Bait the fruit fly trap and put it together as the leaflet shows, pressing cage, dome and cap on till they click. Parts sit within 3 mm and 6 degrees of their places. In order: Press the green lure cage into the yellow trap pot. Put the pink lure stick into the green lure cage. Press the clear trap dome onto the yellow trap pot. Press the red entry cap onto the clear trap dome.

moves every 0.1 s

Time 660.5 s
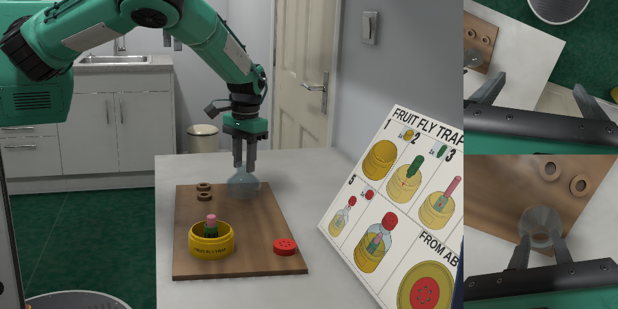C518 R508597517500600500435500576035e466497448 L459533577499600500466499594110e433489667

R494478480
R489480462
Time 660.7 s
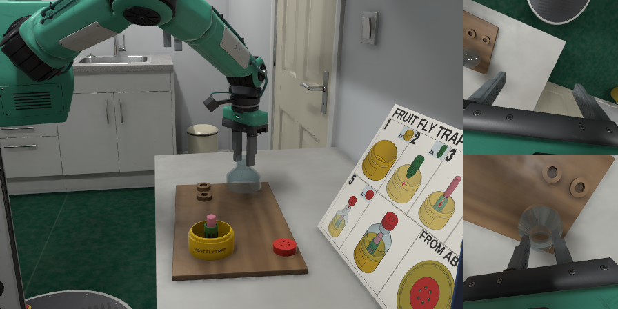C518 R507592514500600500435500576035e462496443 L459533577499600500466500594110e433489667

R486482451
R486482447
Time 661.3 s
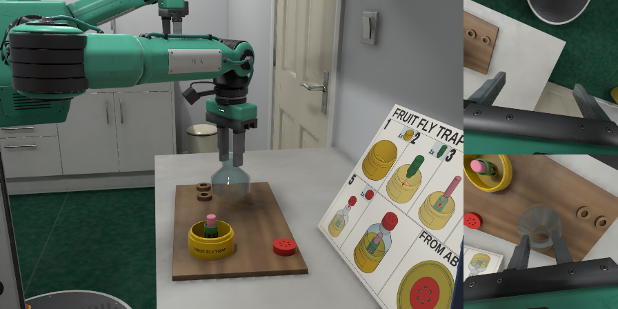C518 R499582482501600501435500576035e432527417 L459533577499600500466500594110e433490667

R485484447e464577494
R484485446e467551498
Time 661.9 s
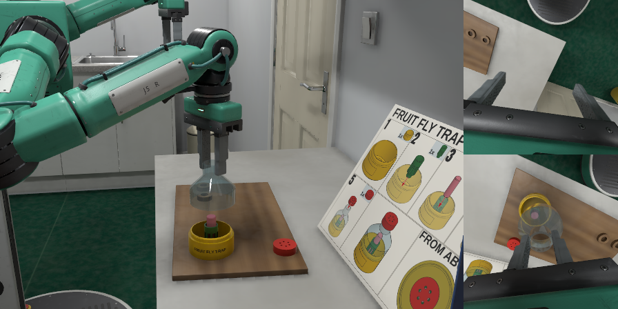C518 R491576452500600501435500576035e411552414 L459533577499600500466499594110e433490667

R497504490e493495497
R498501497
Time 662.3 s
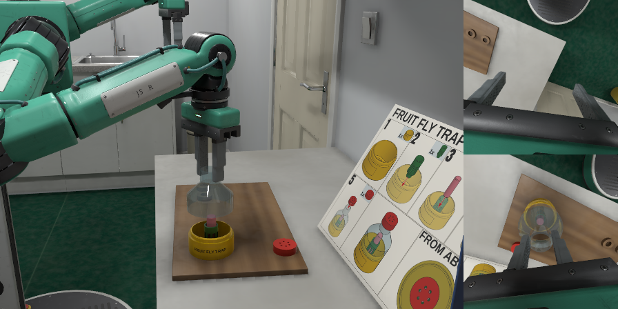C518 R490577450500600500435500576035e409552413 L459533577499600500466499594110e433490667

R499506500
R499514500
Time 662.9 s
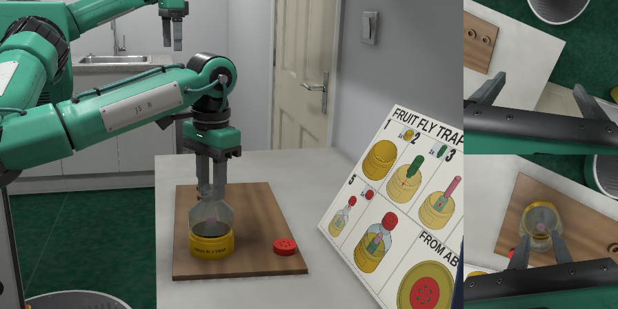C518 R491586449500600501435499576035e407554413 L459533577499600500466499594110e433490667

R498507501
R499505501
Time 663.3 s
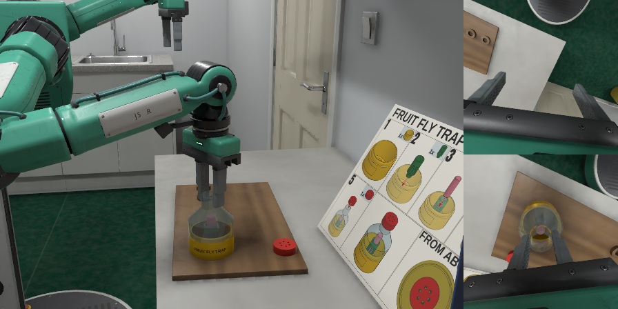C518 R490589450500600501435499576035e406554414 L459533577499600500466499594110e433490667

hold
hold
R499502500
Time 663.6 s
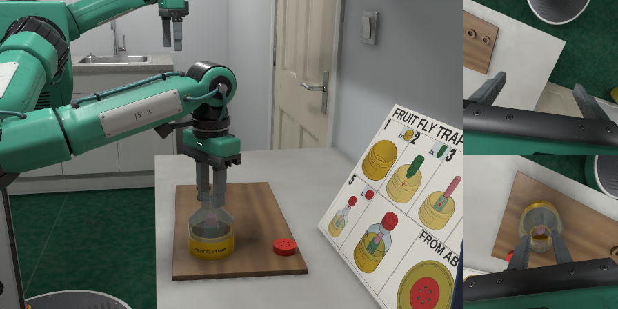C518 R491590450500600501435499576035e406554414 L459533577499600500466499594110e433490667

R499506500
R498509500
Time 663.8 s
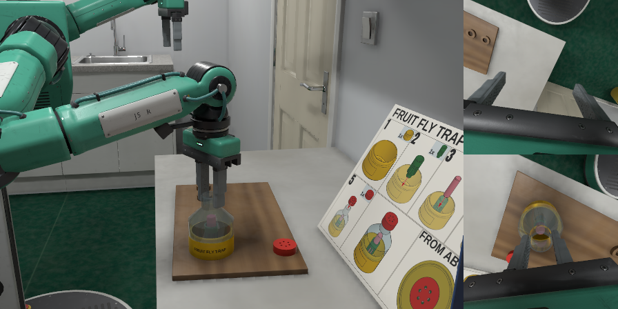C518 R491590450500600501435500576035e406554414 L459533577499600500466500594110e433490667

R499512500
R499512500
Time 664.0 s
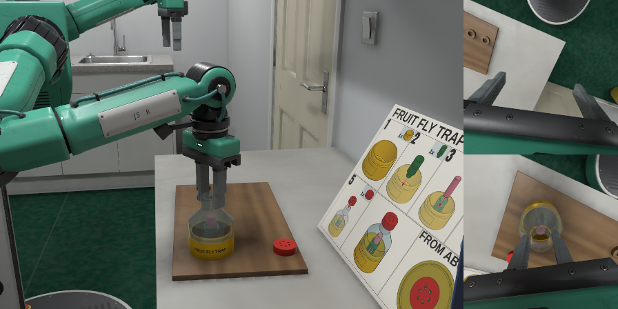C518 R491590450501600500435500576035e406554414 L459533577499600500466500594110e433490667

hold
R498506500
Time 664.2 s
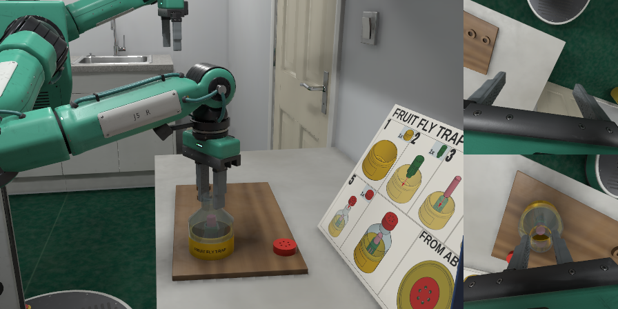C518 R491590450501600500435500576035e406554414 L459533577499600500466500594110e433490666

R498501500e499497499
R498497500
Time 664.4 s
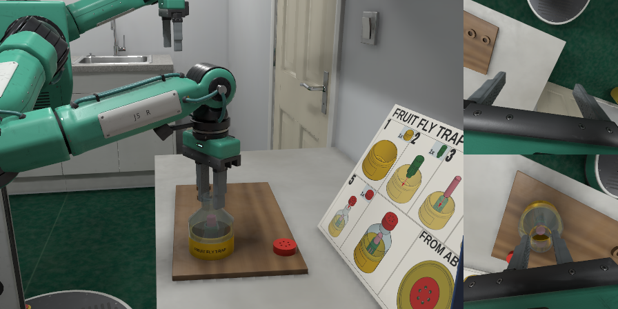C518 R491590450500600501435500576035e406554413 L459533577499600500466499594110e433490666

R498495500
R498494501
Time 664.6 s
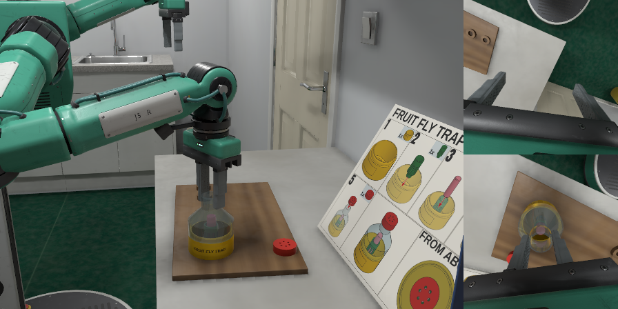C518 R491590449500600501435499576035e406554413 L459533577499600500466499594110e433490667

hold
hold
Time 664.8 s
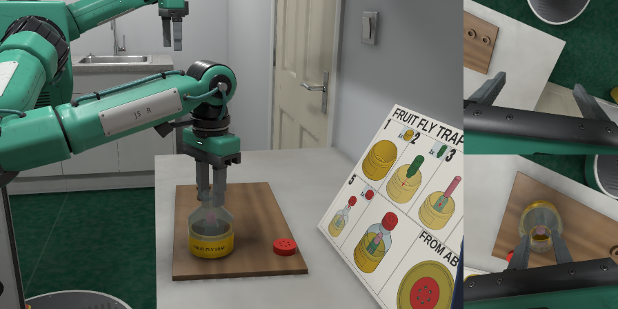C518 R490589450500600501435499576035e406554413 L459533577499600500466499594110e433490667

hold
R499501500
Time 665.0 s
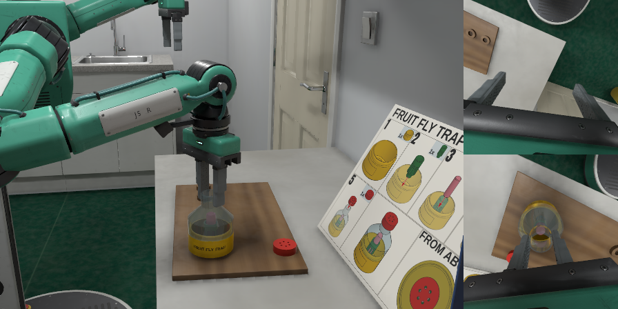C518 R491589450500600501435499576035e406554413 L459533577499600500466499594110e433490667

R499503500500500500517
R498502501
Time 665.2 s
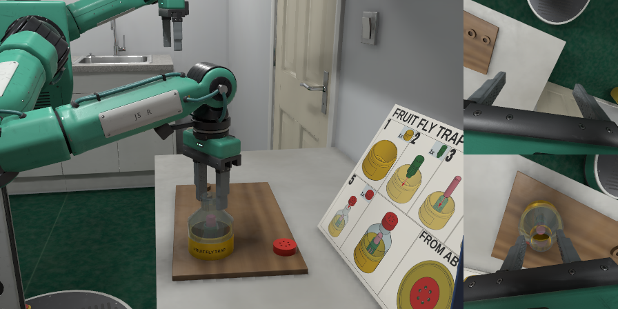C518 R491590450500600501435499576052e406554413 L459533577499600500466499594110e433490667

R498500501
hold
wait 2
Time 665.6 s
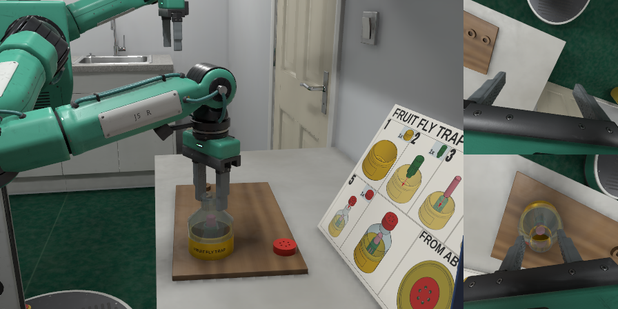C518 R490590450500600501435499576052e406554413 L459533577499600500466499594110e433490667

R499490500
R501481500
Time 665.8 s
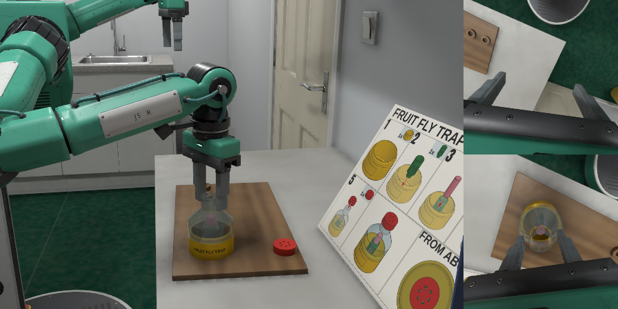C518 R490589450500600501435499576052e406554413 L459533577499600500466499594110e433490667

R510477501
R521480500500500500516
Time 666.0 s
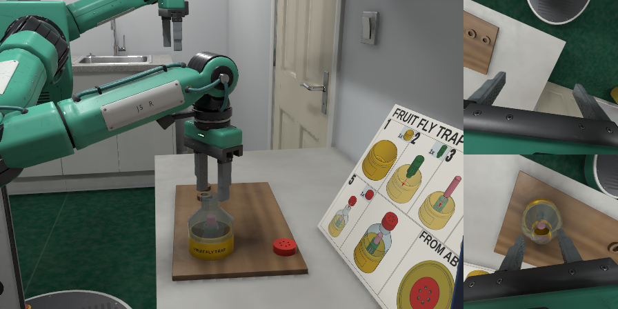C518 R492584450500600501435499576052e408552413 L459533577499600500466499594110e433490667

R533498499
R540517499
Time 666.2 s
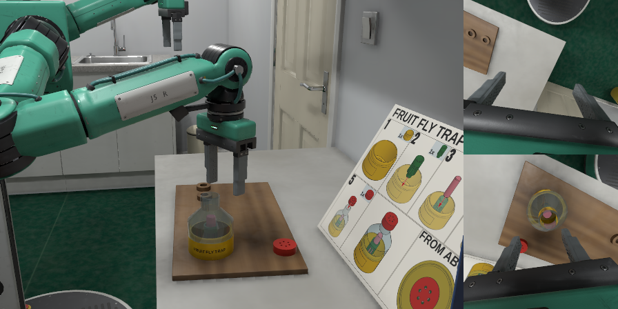C518 R499583449500600501435499576068e414547413 L459533577499600500466499594110e433490667

R543528498
R542529498499500499500
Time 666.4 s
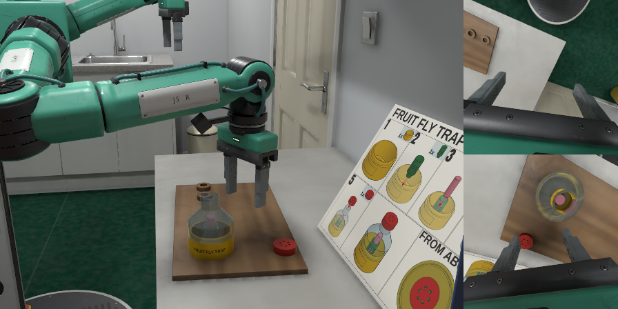C518 R508589449499600501435499576068e422539414 L459533577499600500466499594110e433490667

R539529499
R535528499
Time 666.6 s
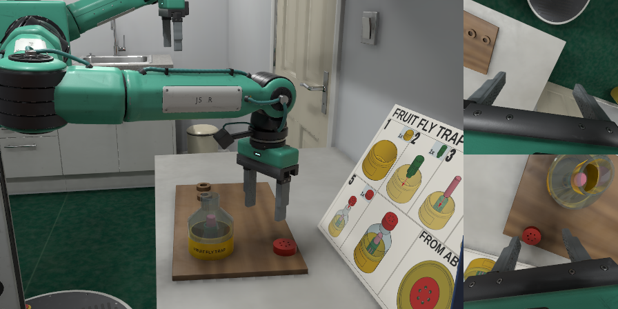C518 R517595448499600500435499576068e430529416 L459533577499600500466499594110e433490667

R524523499e532467515
R514516499e521485511
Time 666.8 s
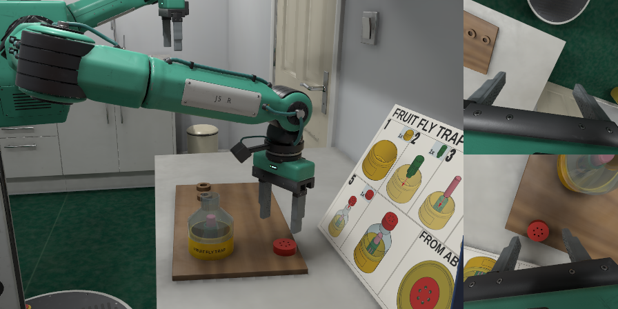C518 R523600447499600500435500576068e437522419 L459533577499600500466499594110e433490667

R505509500e510494506
hold
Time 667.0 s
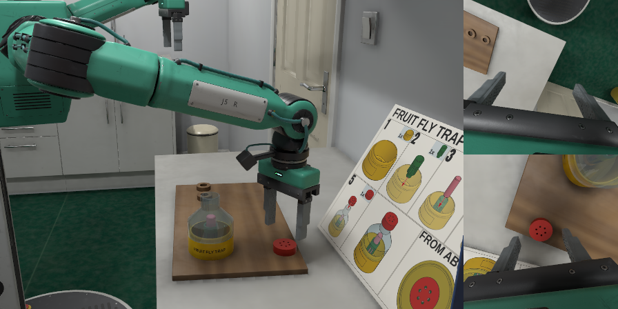C518 R525603447500600500435500576068e439521420 L459533577499600500466499594110e433490667

hold
hold
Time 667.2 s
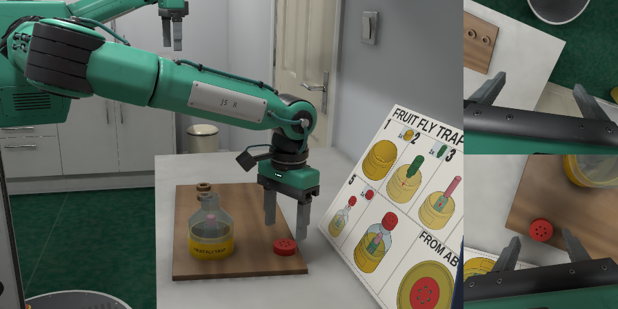C518 R525603447500600500435500576068e439521420 L459533577499600500466499594110e433490667

R499505501
R499512502e511490507
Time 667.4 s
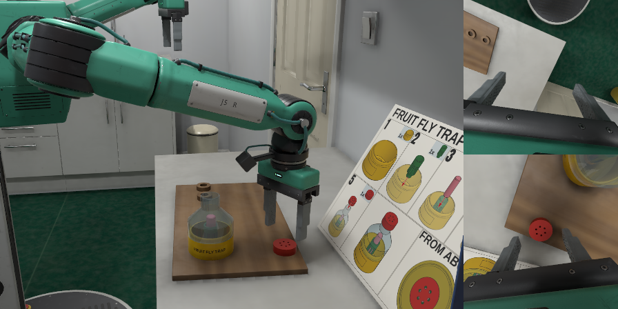C518 R525604447500600500435500576068e439521421 L459533577499600500466499594110e433490667

R499516501
R499516501
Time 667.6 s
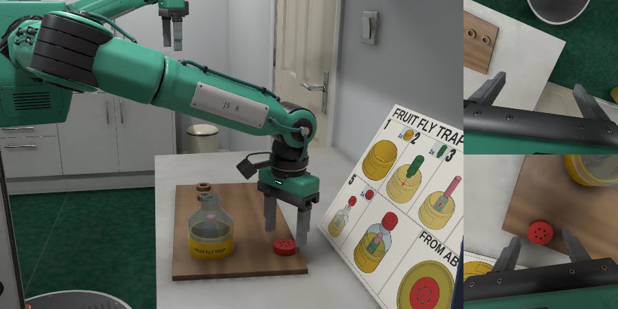C518 R525607448500600500435500576068e442518422 L459533577499600500466499594110e433490667

R498514501
R498509501
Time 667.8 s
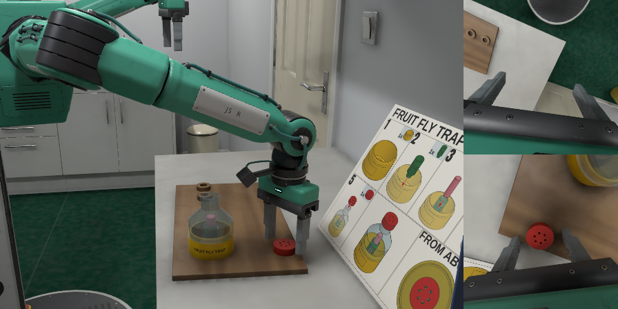C518 R525611448500600500435500576068e443518423 L459533577499600500466499594110e433490667

R498504500
hold
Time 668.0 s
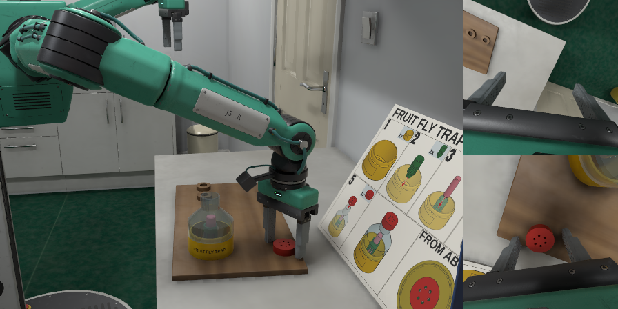C518 R525612448500600500435500576068e443518423 L459533577499600500466499594110e433490667

hold
R499498501500500500464
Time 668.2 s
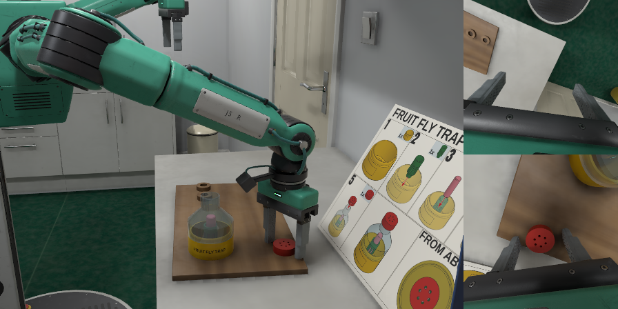C518 R525612448500600500435500576068e443518423 L459533577499600500466499594110e433490667

hold
hold
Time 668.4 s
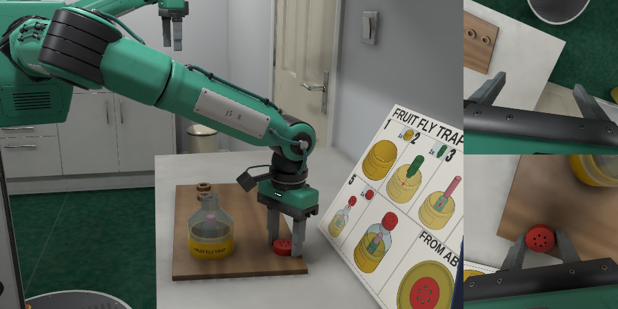C518 R525612448500600500435500576043e444518423 L459533577499600500466499594110e433490667

hold
hold
hold
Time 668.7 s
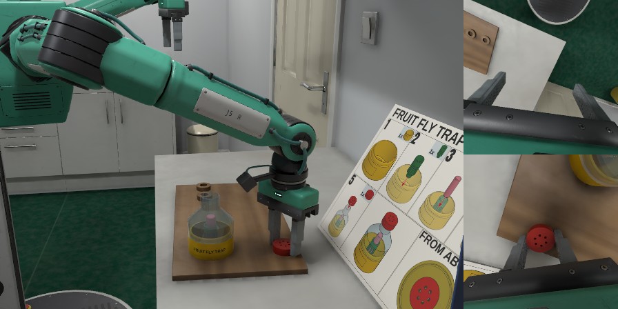C518 R525612448500600500435500576043e444518423 L459533577499600500466499594110e433490667

R498490500
R498481500
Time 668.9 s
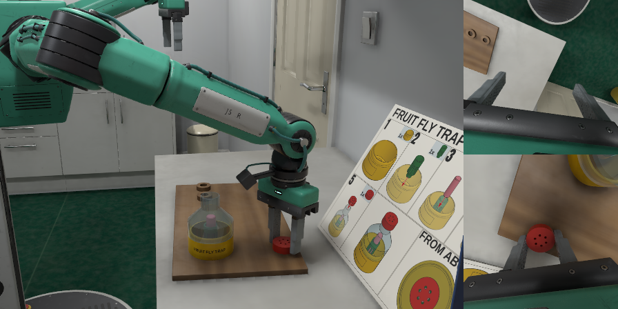C518 R525610448500600500435500576043e443518423 L459533577499600500466499594110e433490667

R497469501
R493460501
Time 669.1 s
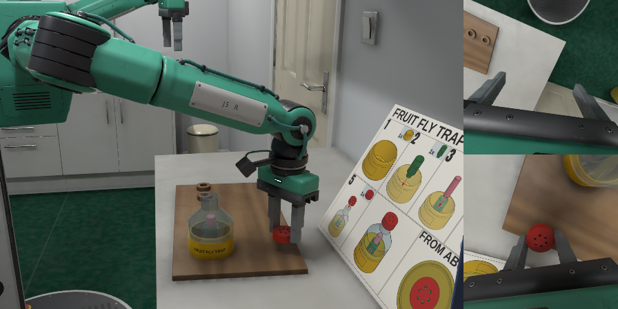C518 R525603448500600500435500576043e440519421 L459533577499600500466499594110e433490667

R487454501
R479455501
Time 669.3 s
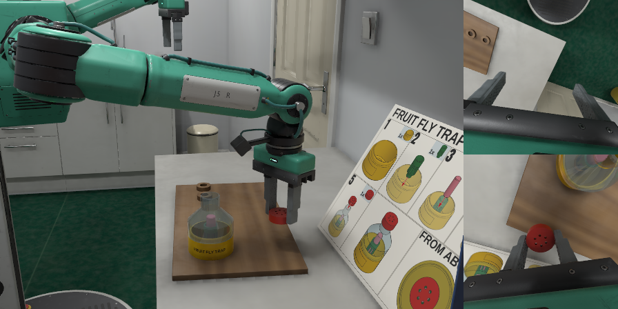C518 R522594448501600500435500576043e435523418 L459533577499600500466499594110e433490667

R470459501
R462466501
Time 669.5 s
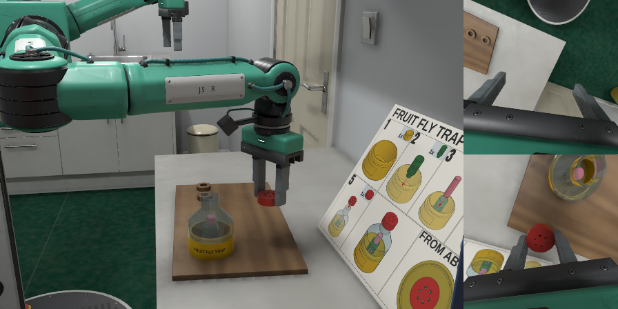C518 R515586448501600500435500576043e429532416 L459533577499600500466499594110e433490667

R455474502
R452482502
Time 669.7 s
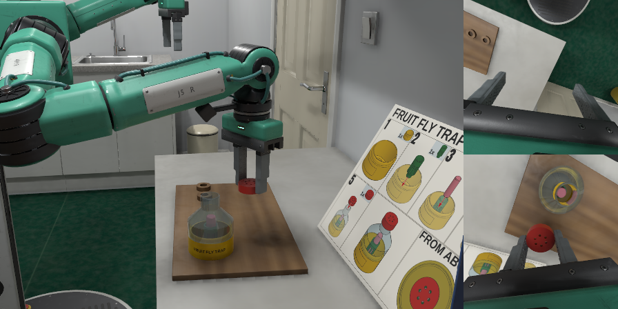C518 R506581449501600500435500576043e422544415 L459533577499600500466499594110e433490667

R452488502e470530498
R456493502e471513496
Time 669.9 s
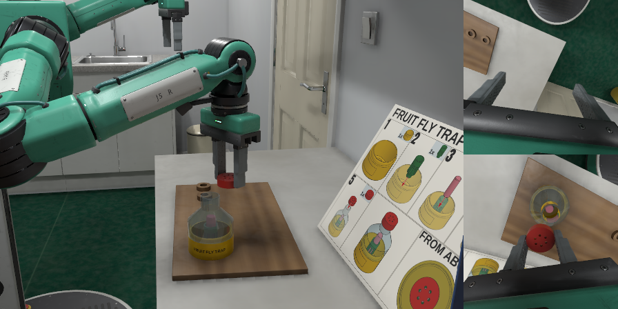C518 R497579449501600500435500576043e415552415 L459533577499600500466499594110e433490667

R468500502e478503496
R481505502e487501498
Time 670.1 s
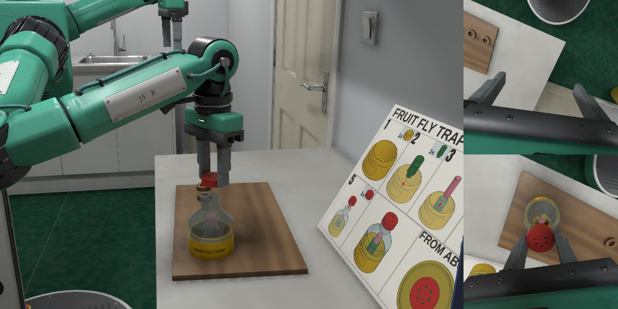C518 R491579450500600500435500576043e410553414 L459533577499600500466499594110e433490667

R491505501e494500499
hold
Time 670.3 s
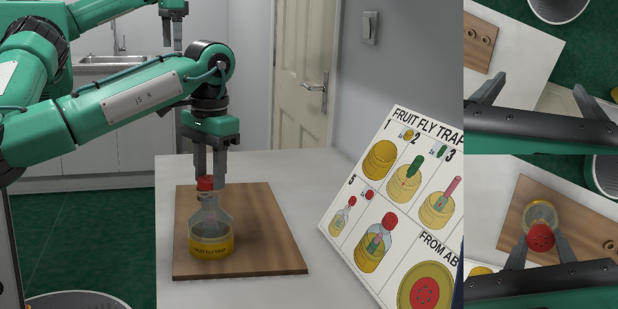C518 R490581450500600500435500576043e408554414 L459533577499600500466499594110e433490667

hold
hold
R499505500
